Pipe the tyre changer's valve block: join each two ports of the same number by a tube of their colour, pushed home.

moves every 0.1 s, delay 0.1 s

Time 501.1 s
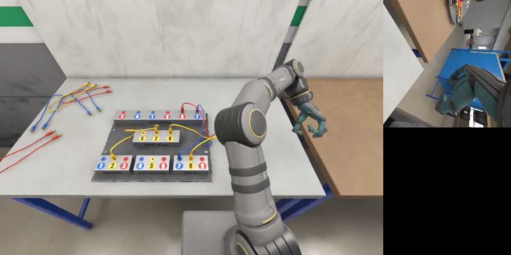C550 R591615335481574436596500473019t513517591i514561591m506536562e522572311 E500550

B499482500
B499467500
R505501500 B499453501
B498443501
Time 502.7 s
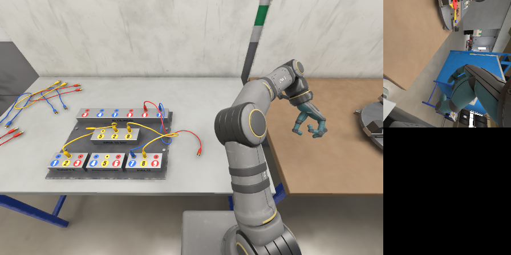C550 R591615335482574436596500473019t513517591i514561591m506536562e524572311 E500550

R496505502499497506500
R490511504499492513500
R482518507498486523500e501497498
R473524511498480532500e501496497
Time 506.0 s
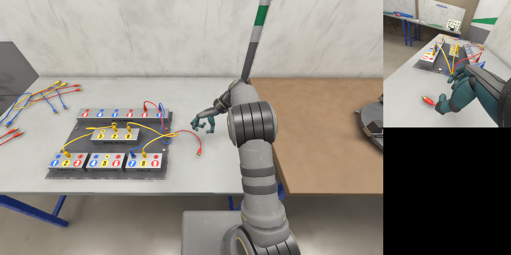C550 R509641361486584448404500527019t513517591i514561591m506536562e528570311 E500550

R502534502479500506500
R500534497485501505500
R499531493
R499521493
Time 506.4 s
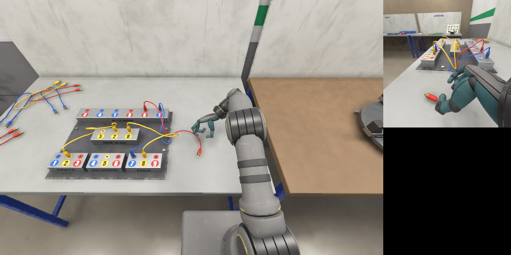C550 R509651361481569430404500527019t513517591i514561591m506536562e531585320 E500550

R499511495499500500500
R500504498
hold
hold
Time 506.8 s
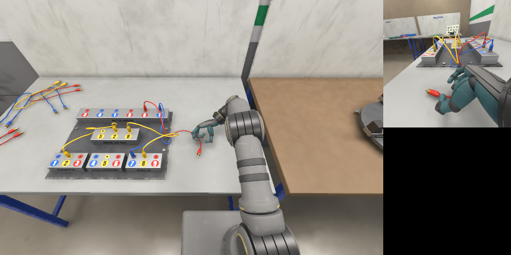C550 R508656359480567428404500527019t513517591i514561591m506536562e531587322 E500550

hold
R497504493500501500500e493495496
R494509485501503500500
R492514480501504500500
R492517480501504500500
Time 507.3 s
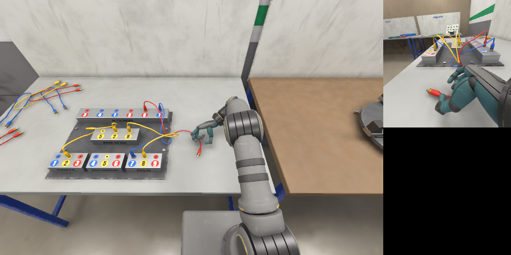C550 R508657358479567428404500528019t513517591i514561591m506536562e530586321 E500550

R495519485
R497517491
R499512496
hold
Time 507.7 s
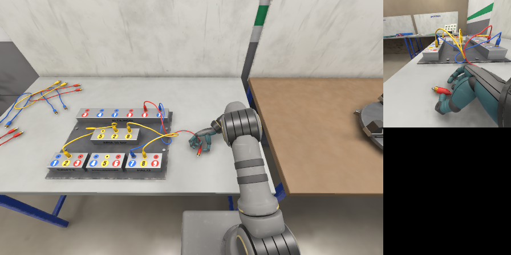C550 R505663353477567430405500531019t513517591i514561591m506536562e528584320 E500550

hold
R500501500t500502500i500497500
Rt500504500i500495500
hold
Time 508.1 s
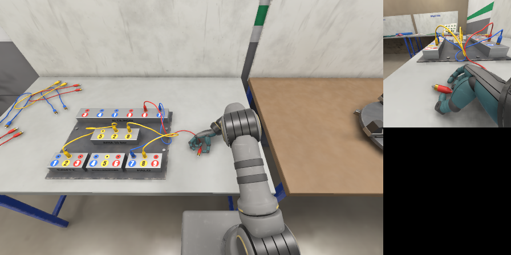C550 R505664352477567430405500531018t514518590i514560591m506536562e528585320 E500550

Rt500504500i500496500
Ri501496500
Ri501496500
Rt500503500i501496501
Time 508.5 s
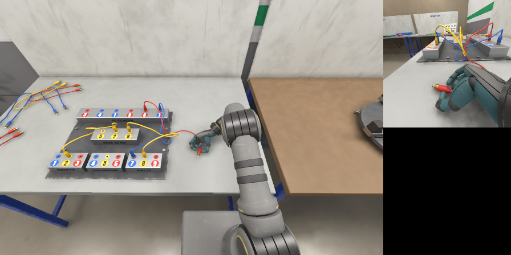C550 R505664352477567430405500531011t515522590i515555591m506536562e528585320 E500550

Rt500503500i500496500
Rt500504500i500495500
Rt499504500i500495500
Rt499504500i500495500
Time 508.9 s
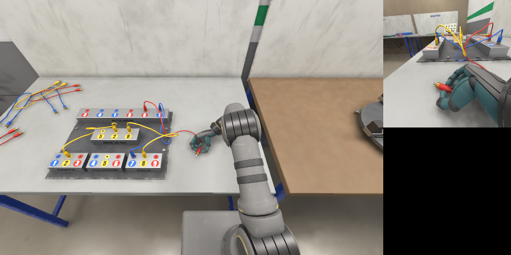C550 R505664352477567430405500531006t515524591i515550591m506536562e528585320 E500550

Rt499501499i500499499
Rt500506497i501494497m500500498
Rt501511495i502490494m500500497
R501499500t501512494i502489494
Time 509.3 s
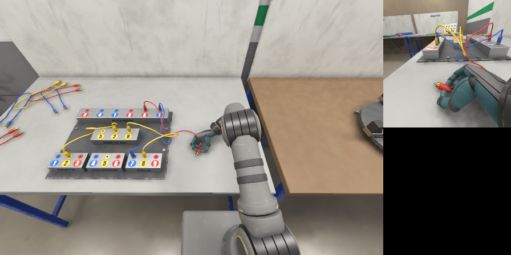C550 R505664352477567430405500531005t515525591i515548591m506536562e528585320 E500550

R501490500t500508496i501492496m500500497
R501479500t500508497
R501467500t501507498i500494497
R500461500t500506498i501495498m500500497
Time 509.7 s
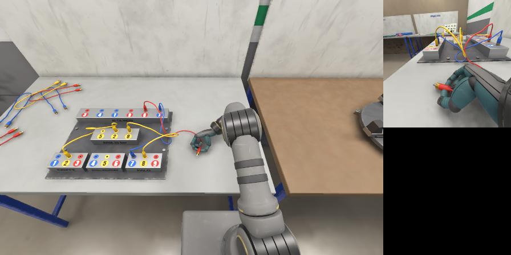C550 R505662352477567430405500531004t515526590i515547591m506537560e528584320 E500550

R500469500
R500481500
Rm500500497
R501497500
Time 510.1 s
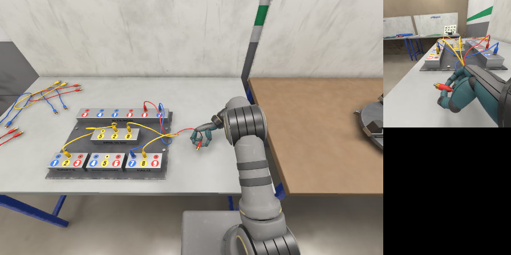C550 R505653352477568430405500531004t515526590i515547592m505538559e529578317 E500550

hold
hold
hold
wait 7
R497485499501501500500
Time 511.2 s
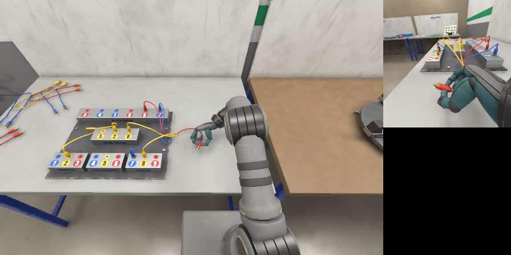C550 R505652352477567430405500531004t514526590i515547592m505538558e529578316 E500550

R492469498504502499500e494478483
R482451496510505496500
R473439494516507494500
R464432492522510491500t501508497i501493496m500500497
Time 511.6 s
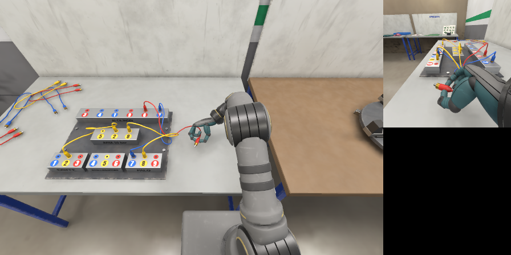C550 R502643352477572434406500534004t514526590i515547592m505538558e527572312 E500550

R458430491526512488500t501509497i502492496
R453434489528514486500t501510496i502491495
R449441488528514484500t501511495i502490494m500500498
R444451488528515483500t501512495i501489494m500500498
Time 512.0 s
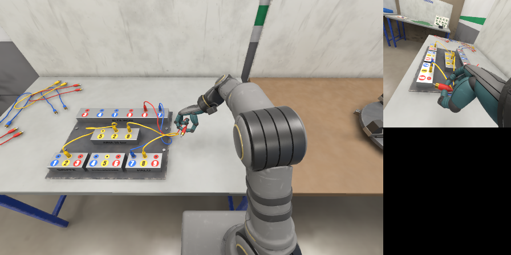C550 R489623350481589458411502546004t514527590i517547592m505538555e526555291 E500550

R440460488527515481500t501508497i500492496
R435471489527515480500t501505498i499494497m500500498
R431480489526515479500t502507497i501493496
R427487489526514479500t502508497i502491495
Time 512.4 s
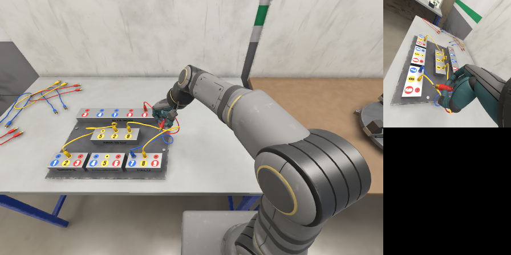C550 R471612347498599486420507560004t514527590i515547592m505538553e530548273 E500550

R424493489525515478500t502510496
R422499489524515476500t501511496i501489494
R421506489523516475500t502512495i502488493e423529507
R425521490522516475500i501488492
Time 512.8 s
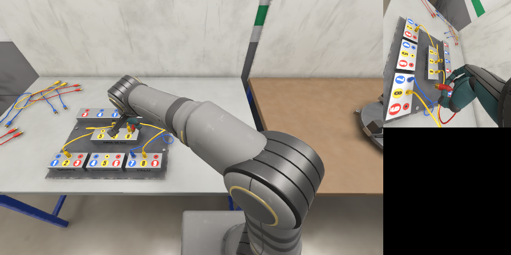C550 R446611344526596511434509574003t514527590i518547593m505538552e515552274 E500550

R432537491520515475500t502512494
R450553492516513478500
R468564495512510482500
R484564497508507488500t502510495i502490494
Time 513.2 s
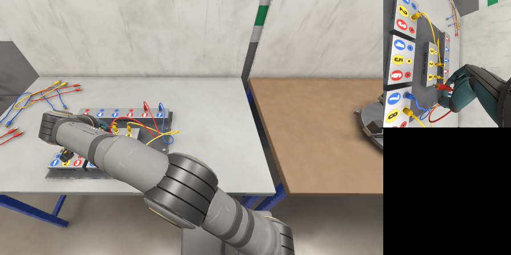C550 R429624342551583522448510585003t514527590i515547592m505538552e490570275 E500550

R493559499t501507497i501493496
R497549500t501506498i501494497
R499538500
R500524500t501506498
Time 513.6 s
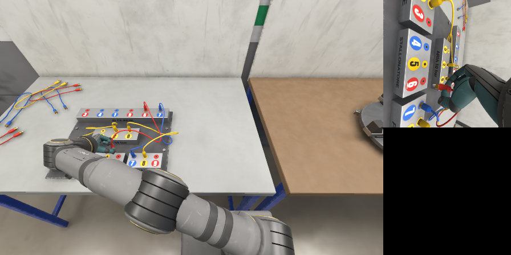C550 R427639342557579523452509587004t514527590i515548592m505538552e484578275 E500550

R501513500
hold
hold
hold
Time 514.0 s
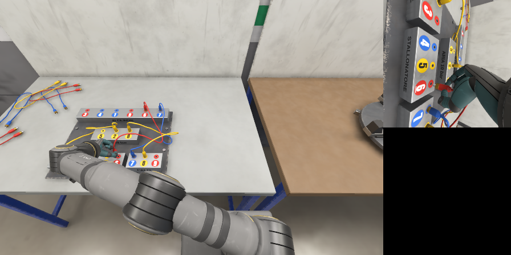C550 R427644342557579523451509587004t514527590i515548593m505538552e482580275 E500550

hold
hold
hold
R501499501
R501498501
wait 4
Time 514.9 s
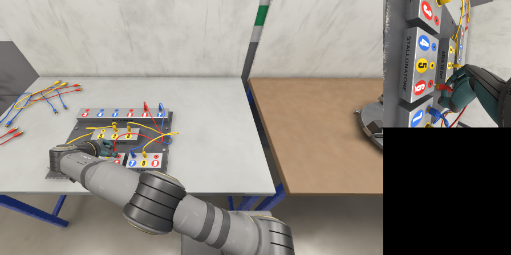C550 R427643342557579523451509587004t514527590i515548593m505538552e482580276 E500550

R501501500504500500500
R501503500507500499500
R501504500511500499500
R501505500511500498500
R502505500509500499500
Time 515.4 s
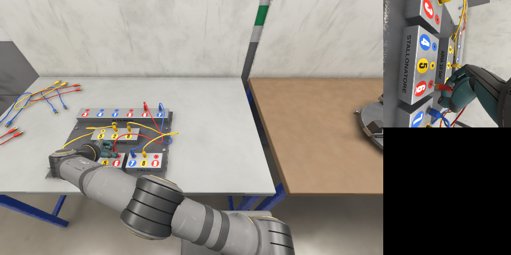C550 R427644342557577529451504587004t514527590i515548593m505538552e482580274 E500550

R502504500
R502504500
R502504501
R501504501
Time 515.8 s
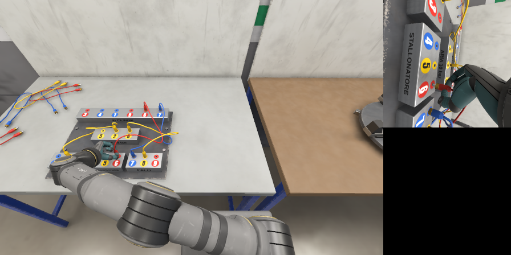C550 R427646342558574534451498587004t514527590i515548593m505538552e480581271 E500550

R501504500
R501504500
Rt501508497i502492495
Rt501509496i502491494
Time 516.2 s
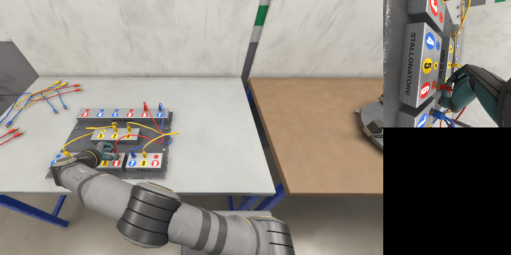C550 R427646342558574534452498587004t514527590i515548592m505538552e480582271 E500550

Rt502510496i502490494
Rt502511495i501489493
Rt503512495i501488493
hold
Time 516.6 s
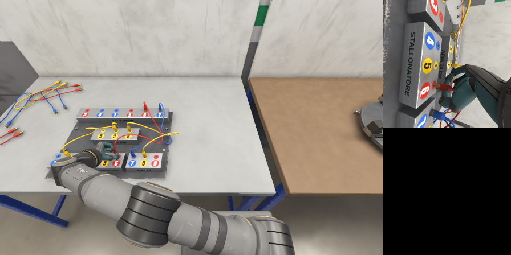C550 R427646342558574534452498587003t513527590i519548592m505538552e480582271 E500550

hold
R501502500t504517491i504483488
R502504499t504518490i504482487
R502505498
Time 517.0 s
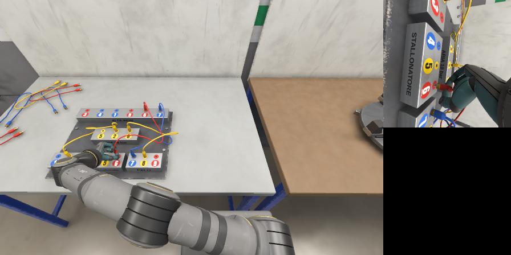C550 R427647342558574534452498587003t513528590i515547592m505538552e480582271 E500550

R502507496
R502507496
hold
hold
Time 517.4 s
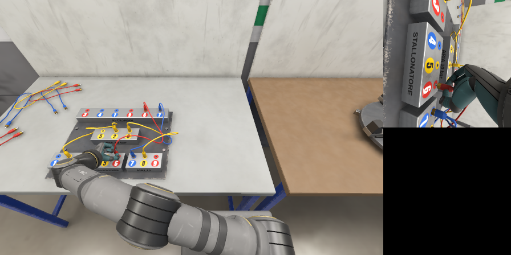C550 R427647341558574534452497587002t512529589i515548592m505538552e480582271 E500550

hold
hold
hold
hold
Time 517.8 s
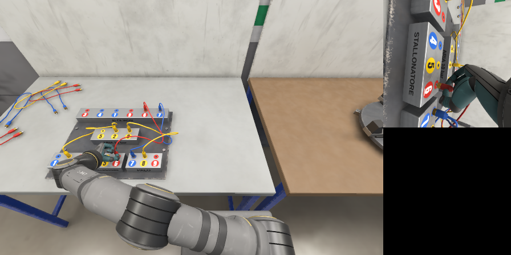C550 R427648341558574534452497588002t513529589i515549592m505538552e480582271 E500550

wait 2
R501506498
R501508498t505524485i506475479
R501510498t506526482i507474476
R501512498
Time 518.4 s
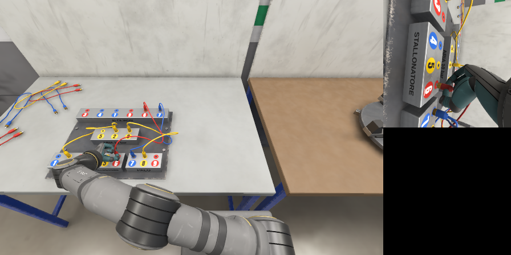C550 R427648342558574534452497588002t513529589i515549592m505538552e480582271 E500550

Ri507473476
hold
hold
hold
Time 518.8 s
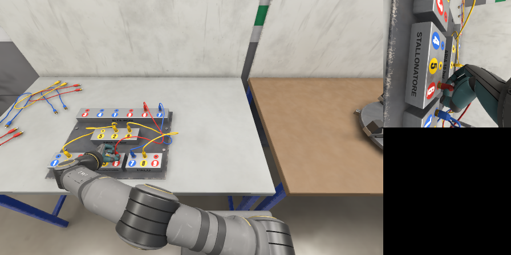C550 R427649342558574534452497588001t512530589i515549592m505539552e479583271 E500550

R501503499
R501500501500500500500m500499500
R501499501t505518490i505479484m500499502
Rt502502498i501496495m500498506
Rt501491502i499510499m500499509
Rt501488501i499513499
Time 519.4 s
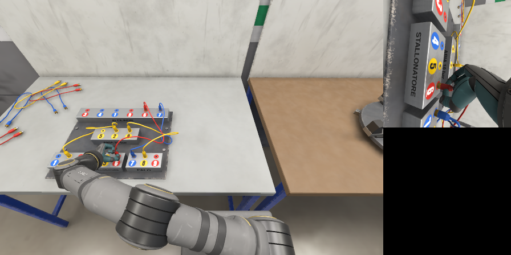C550 R427649342558574534452497588002t513529589i515550592m506537555e480583271 E500550

Rt501487502i499513500m499501507
Rt500493501i499507500m499501505
Rt500498500i500501500m499501505
Rt500501500m500501506
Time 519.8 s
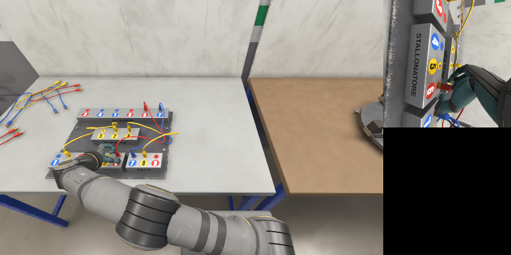C550 R427648341557574534452497587020t514517591i514563591m505536560e480582271 E500550

R500499501
R497496499m500502506
R491488496
R485477493
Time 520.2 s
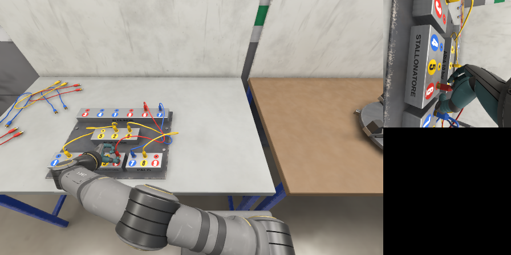C550 R426647341558574534452497587019t514518591i514561591m505537565e480583271 E500550

R480461489m500501500
R478448487m500499497
R481439489m500499496
R486436491
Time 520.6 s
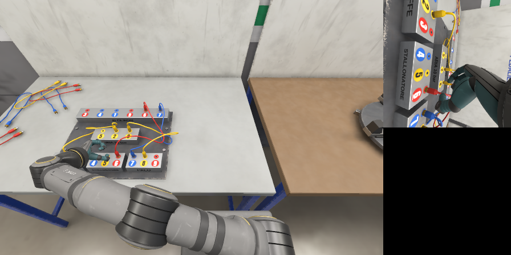C550 R420636338558574534452497588019t514518591i514561591m505537565e479583271 E500550

R491439494
R495446496
R498463498
hold
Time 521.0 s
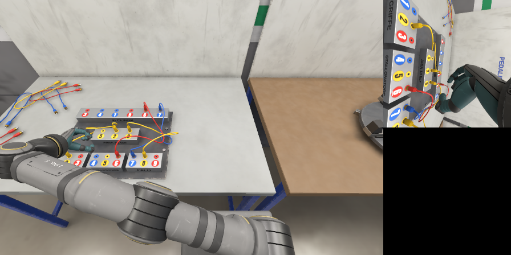C550 R417617335557574534452497588018t514518591i514561591m505537563e479585273 E500550

R501492500
R501497501
hold
hold
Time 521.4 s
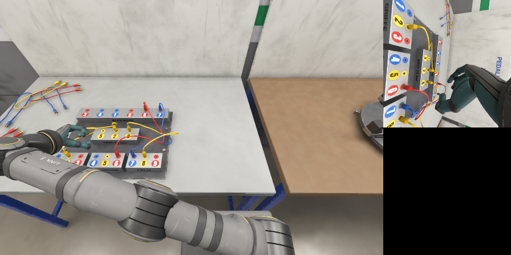C550 R417615335558574534452497588018t514518591i514561591m505537563e479586274 E500550

hold
B500501500
B500508500
B501522500
B502538499
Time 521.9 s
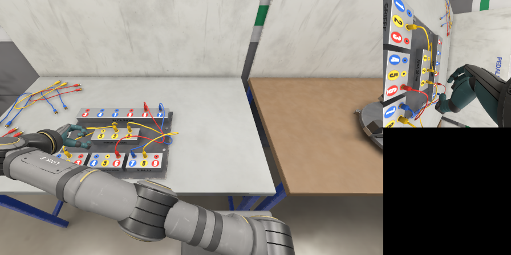C550 R416614335557574534452497588018t514518591i514561591m505537563e476586274 E500550

B503551499
B503558499
B503561499
B503559499
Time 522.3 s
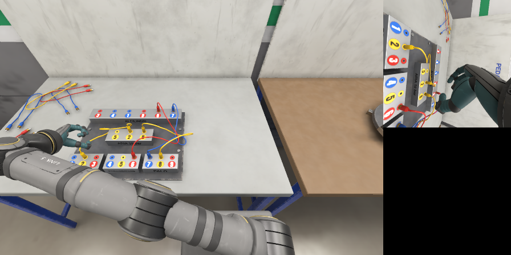C550 R416615335558574534452497588018t514518591i514561591m505537563e479586274 E500550

B503552499
B502541499
B501526500
hold
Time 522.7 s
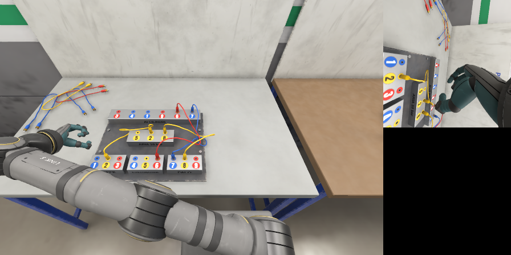C550 R417615335558574534452497588018t514518591i514561591m505537563e480586274 E500550

B500505500
B501510500
B502520500
B502529500
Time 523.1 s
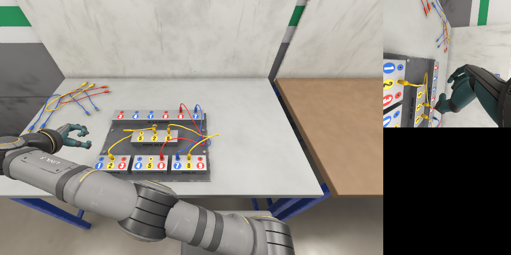C550 R416614335557574534452497588018t514518591i514561591m505537563e478586274 E500550

B502536500
B503543500
B504549500
B504555500
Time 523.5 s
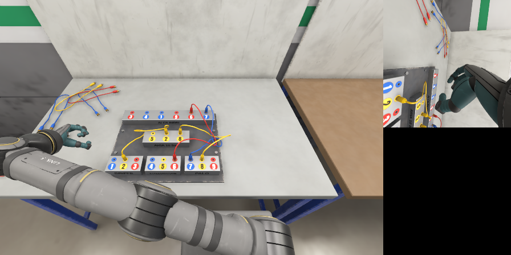C550 R416615335558574534452497588018t514518591i514561591m505537563e478586274 E500550

B504560501
B505565501
B505569501
B505572500
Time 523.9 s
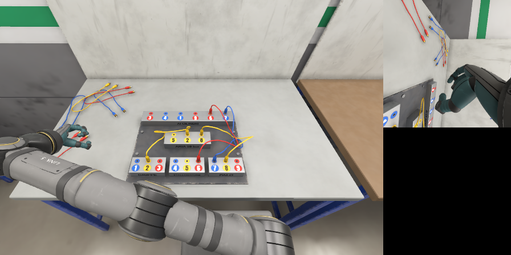C550 R416615335558574534452497588018t514518591i514561591m505537563e478586274 E500550

B505574500
B505576500
B505577501
B506577501
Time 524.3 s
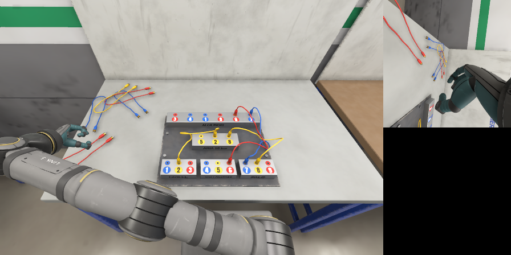C550 R416615335558574534452497588018t514518591i514561591m505537563e479586274 E500550

B506575500
B505573500
B505571500
B505568501
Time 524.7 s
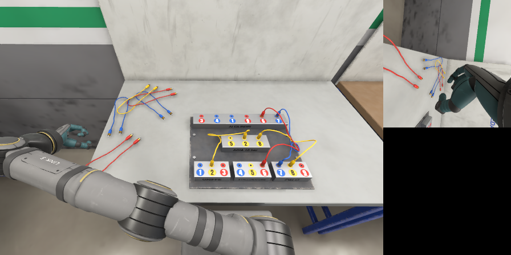C550 R417615335558574534452497588018t514518591i514561591m505537563e479586274 E500550

B505563500
B504558500
B503552500
B503546501
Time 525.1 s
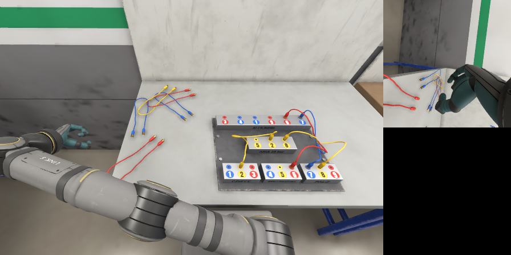C550 R417615335558574534452497588018t514518591i514561591m505537563e477586274 E500550

B503539500
B503532500
B502525500
B501517501
